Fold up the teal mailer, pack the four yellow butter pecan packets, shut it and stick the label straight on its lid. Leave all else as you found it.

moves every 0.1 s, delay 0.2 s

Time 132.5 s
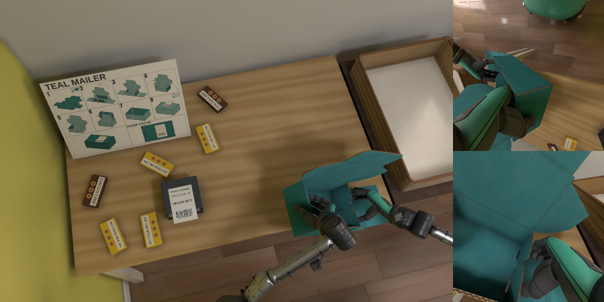C568 R607817330431572490490505599055t516512625i521581625m504581625r487583622l473583609e713779261 L555785322438551560435424497003t516461623i519442625m505444624r488448620l473445609e509769250

R521506475525507493500t501523497i500488499m500494499
R515508474528508492500t500503500i500498500m500499500e512526460
R514509475529509492500t499495500i500502500m500501500e507528458
R514510475530509492500e502528456
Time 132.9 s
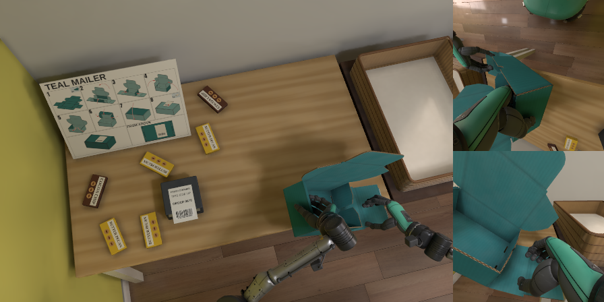C568 R619818323438576519498475597034t516526623i521573625m504577625r487580622l473582609e723785247 L556785322438551560435424497003t516461623i519442625m505444624r488448620l473445609e509769250

R514510475529509492500e499527455
R514510474529509492500e496524457 Lt502465480m500508496r500501500
R513513476529509492500e493521463
R512517479530509492500e489519471
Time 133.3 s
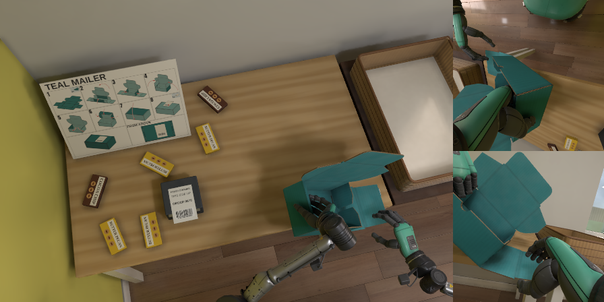C568 R625821315451568555505439579049t515515624i521579625m504579625r487580622l473582609e723795230 L556785322438551560435424497003t516461623i519442625m505444624r488448620l473445609e509769250

R509524484529509492500e483520481
R505532489529509492500e474523492
R500539496529508492500
R497544501529508492500
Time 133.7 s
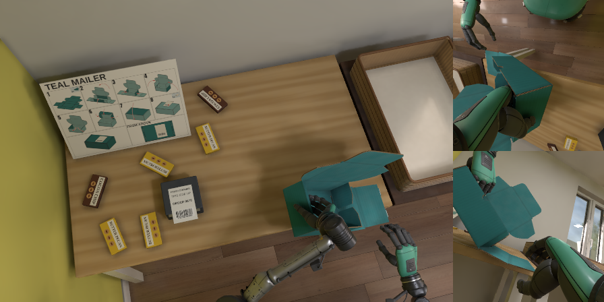C568 R630829309466544583504413548049t515515624i521579625m504579625r487580622l473582609e717802221 L556785322438551560435424497003t516461623i519442625m504444624r488448620l473445609e509769250

R495540506525507493500
R494530512518505494500
R495518520510503496500
R495508525504501498500
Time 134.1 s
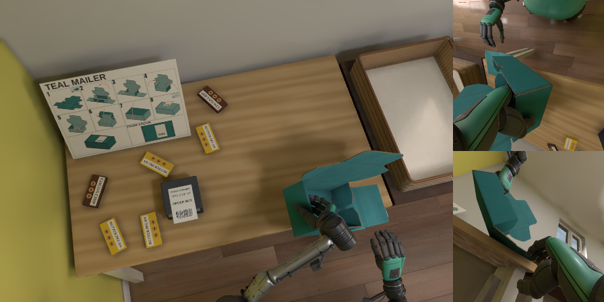C568 R629844313478514597498401514049t515515624i521579625m504579625r487580622l473582609e699812226 L556785322438551560435424497003t516461623i519442625m504444624r488448620l473445609e509769250

R494502528
R494499529
R496499523
R498499512
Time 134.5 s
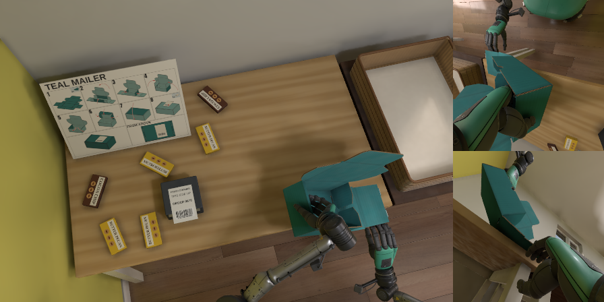C568 R626845324479512597498401512049t515515624i521579625m504579625r487580622l473582609e691813233 L556785322438551560435424497003t516461623i519441625m504445624r488448620l473445609e509769250

hold
R500499500
Rm500501500
hold
Lt501465480i501524489
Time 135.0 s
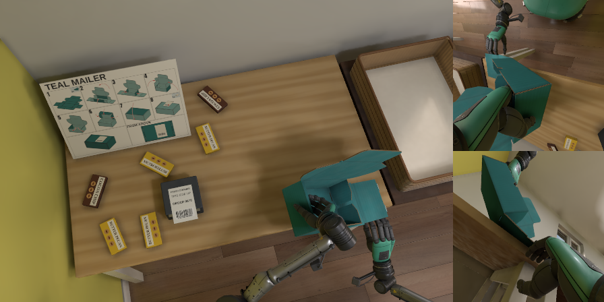C568 R626845326479512597498401512049t515514624i521579625m504579625r487580622l473582609e689812235 L556785322438551560435424497003t516461623i519441626m504445624r488448620l473445609e509769250

R500499499m500502500
hold
R501499499
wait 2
Rm500501501
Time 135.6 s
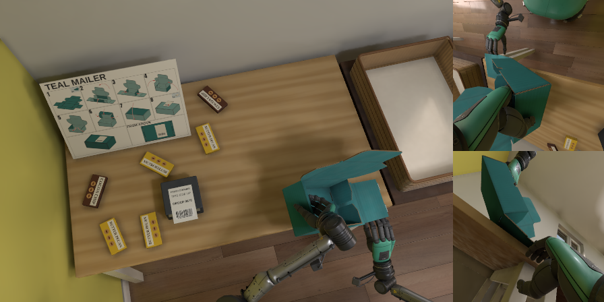C568 R626845325479512597498401512050t515514624i521579625m504579625r487580622l473582609e690812235 L556785322438551560435424497003t516461623i518441625m504445624r488448620l473445609e509769250

L500500499499500500500
R500502500 L500499500498501500500
R500504500 L500499500496502500500
R500506499 L499499500496503500500
R499505499m500499499 L499499500495503499500
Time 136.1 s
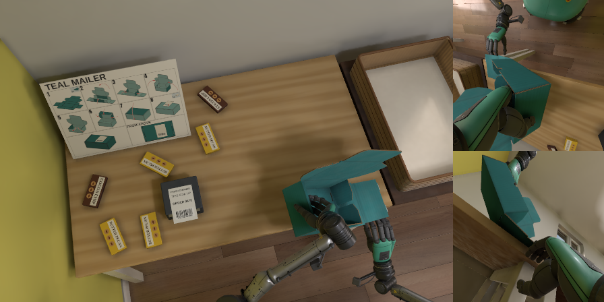C568 R626845325479512597497401512050t515514624i521579625m504580626r487580622l473582609e689813235 L556785322439553559435424500003t516461623i518441625m504445623r488448620l473445609e509769250

R499504499 Lt500466480i501525488r500502499
R500501500
hold
Li498524489
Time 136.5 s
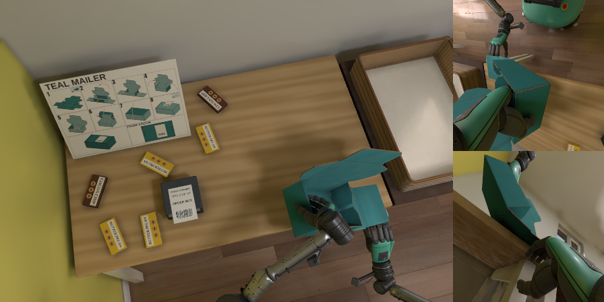C568 R626847325479512597498401512050t515514624i521579625m504579625r487580622l473582609e688813235 L555785322441556559434425505003t517461623i521441626m504445623r488449620l473445609e509769250

hold
R502491500501501499500 L500500499
R506477502502501498500 L500500499499501503500
R510465503502499497500 L500501499
R510460503501495497500 L499502499
